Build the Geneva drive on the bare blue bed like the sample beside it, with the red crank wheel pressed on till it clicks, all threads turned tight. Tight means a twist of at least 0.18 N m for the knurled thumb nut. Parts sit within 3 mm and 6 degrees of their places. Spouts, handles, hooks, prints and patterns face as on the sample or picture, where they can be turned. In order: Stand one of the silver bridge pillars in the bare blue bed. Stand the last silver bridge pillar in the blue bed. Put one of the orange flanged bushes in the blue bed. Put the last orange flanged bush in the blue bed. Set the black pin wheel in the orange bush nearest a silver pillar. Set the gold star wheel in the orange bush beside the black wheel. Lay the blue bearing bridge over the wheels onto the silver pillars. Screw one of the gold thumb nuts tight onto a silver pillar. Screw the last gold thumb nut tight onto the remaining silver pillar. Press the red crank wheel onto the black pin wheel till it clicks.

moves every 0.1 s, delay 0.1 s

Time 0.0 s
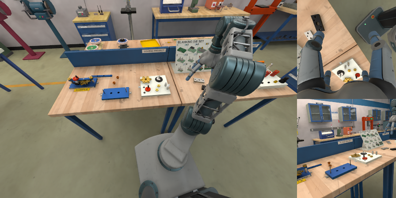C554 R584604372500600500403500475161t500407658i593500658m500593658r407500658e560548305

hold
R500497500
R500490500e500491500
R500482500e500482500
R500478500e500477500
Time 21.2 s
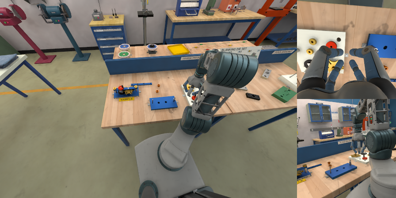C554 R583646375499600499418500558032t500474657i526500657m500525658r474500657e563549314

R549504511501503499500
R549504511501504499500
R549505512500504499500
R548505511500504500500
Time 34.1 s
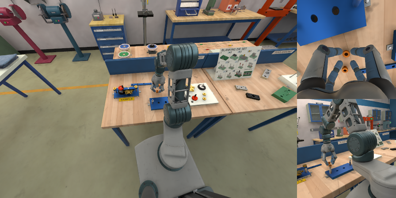C554 R520662396500600500442500582040t500471657i530500657m500530658r470500657e531554338

R500508499
R500504500
R500502500
hold
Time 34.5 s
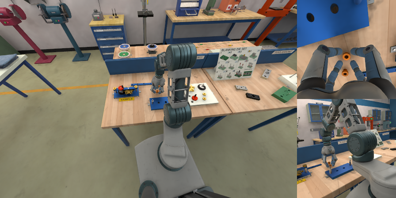C554 R520665396500600500442500582040t500471657i530500657m500530658r470500657e531555341

hold
R500500500
hold
Rt500505500i495500500m500495500r504500501
hold
Rt500505500m500495500r504500500
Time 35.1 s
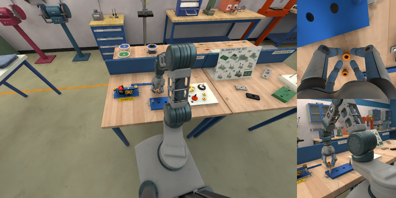C554 R520665396500600500442500582036t500473657i528500657m500528658r472500657e531555341

Rt500505500i495500500m500494500r505500500
Rt500505500i495500500m500495500r506500500
Rt500505500i495500500m500494500
Rt500505500i495500500m500494500r505500500
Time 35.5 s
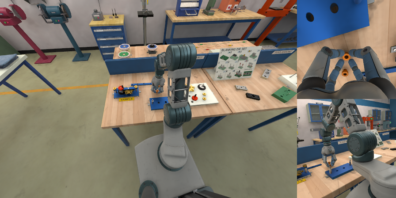C554 R520665396500600500442500582023t500479658i522500657m500521658r477500658e531555341

Rt500500499i495500500m500499500r506500500
Rt500499500i500500499r503500500
Rt500512494i484500491m500482490r516500491
Rt500523488i469500480m500467479r531500479
Rt500526485i464500475m500462474r536500474
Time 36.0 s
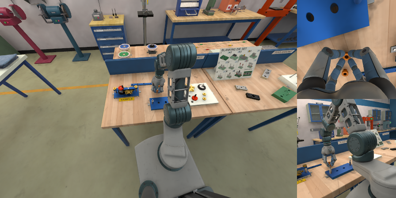C554 R520665396500600500442500582018t500482657i519500657m500519657r482500657e531555341

Rt500519489i473500483m500470481r527500482
Ri475500483r525500483
Rt500517490i474500483m500473481r526500482
Rt500518489i473500481m500472480r527500481
Ri472500480m500471479r528500480
R500502500t500519488m500470478r529500479
R500498499i470500478m500469477r530500478
R500492497t500520487m500468476r530500477
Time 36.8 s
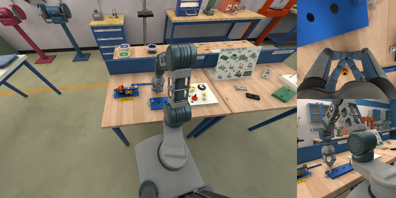C554 R520664396500600500442500582007t500487655i513500654m500513655r487500654e531555341

R501483489500499500500t500521486i469500476m500467475r531500476
R501478478500498500500i468500476m500466474r532500475
R502482465500497500500t500522485i467500475m500466473r533500474
R502490457500496500500e512490460
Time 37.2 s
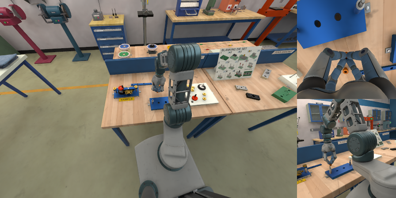C554 R520658391500600500441500581007t500487655i513500654m500513655r487500654e532552333

R502495454499495500500
R502497457499495500500
R502501466499496500500
R501504475
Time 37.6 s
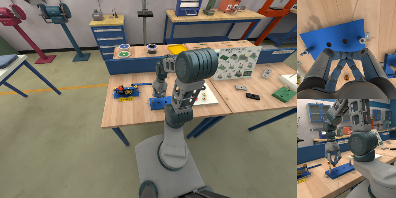C554 R521655373500600500436500577007t500487655i513500654m500513655r487500654e537548316

R501505485499499500500
R500505492
R500504497
R500503499
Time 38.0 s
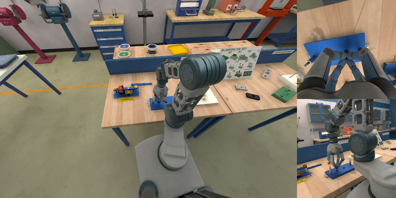C554 R521657365500600500434500575007t500487655i513500654m500513655r487500654e539548310

hold
hold
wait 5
R500501500
R500503500
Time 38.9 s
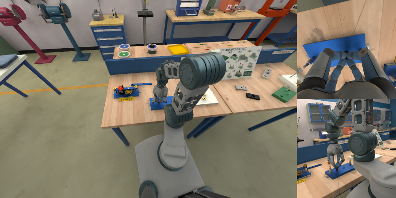C554 R521658365500600500434500575007t500487655i513500654m500513655r487500654e539548311

R500504500
R500505500
R500505500
R500505500
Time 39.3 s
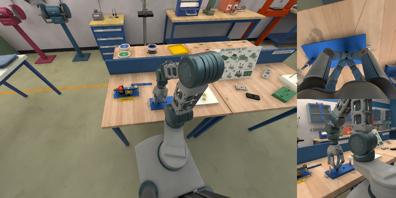C554 R521660365500600500434500575007t500487655i513500654m500513655r487500654e538548312

R500505500
R500507500
R500508500e502501507
R500509500e504501508
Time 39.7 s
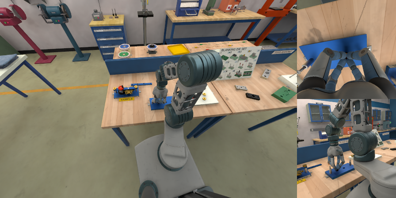C554 R521662365500600500434500575007t500487655i513500654m500513655r487500654e538548314

R501510500e502501509
R500511500e501501509
R500511500e500501510
R500512500e500501511
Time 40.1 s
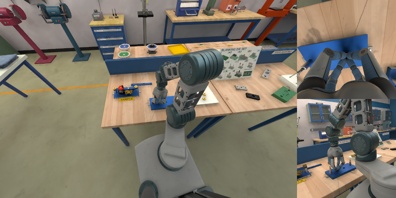C554 R521663365500600500434500575007t500487655i513500654m500513655r487500654e539548316

R500515500e499501512
R500501502500500500500
R500501501
hold
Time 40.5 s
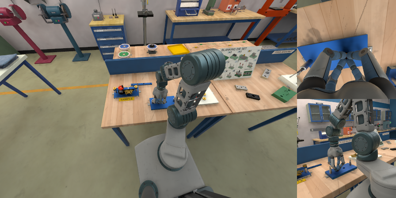C554 R521662365499600500434500575007t500487655i513500654m500513655r487500654e541548316

hold
hold
hold
R500500500500500499500
Rt500516489i474500481m500473480r526500481
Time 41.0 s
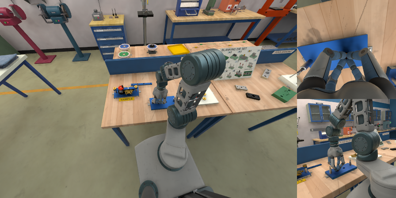C554 R521663365499600500434499575007t500487655i513500654m500513655r487500654e541548316

R501499500t500501498i494500495m500493495r506500495
R501498500t500487502i512500502m500513502r487500502
R501494500t500483503i517500503m500518503r483500503e507499498
R500487500t500484504i519500505m500520504r481500505e510499495
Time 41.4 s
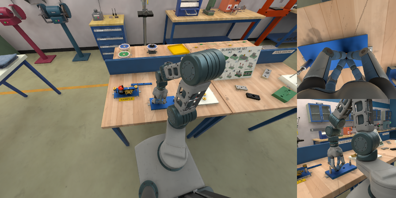C554 R522662365500600500434500575010t500485654i514500653m500513654r486500653e541548315

R500478504t500493502i510500503m500510502r491500503e511499491
R500473511t500499501i503500501r497500501
R501478526500501500500m500499500
R502489540499503500500
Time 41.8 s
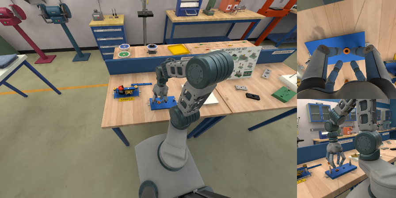C554 R522654367500600501434500575042t500470658i530500658m500531658r470500658e545548312

R503500548499503500500
R503507549500503500500
R503509548501503500500
R503510548501503500500
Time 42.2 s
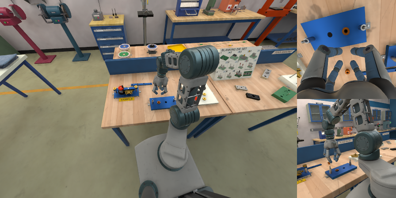C554 R523652386500600499437501578040t500470658i530500658m500530658r470500658e540550327

R503509547501503499500
R503508543501503499500
R502507535501502500500
R501505525501502500500
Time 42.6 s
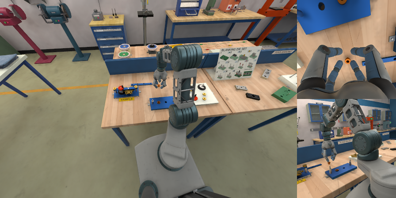C554 R524656405501600499441502581040t500470658i530500658m500529658r470500658e537557344

R501503517
R500502510
R500501506
R500500503
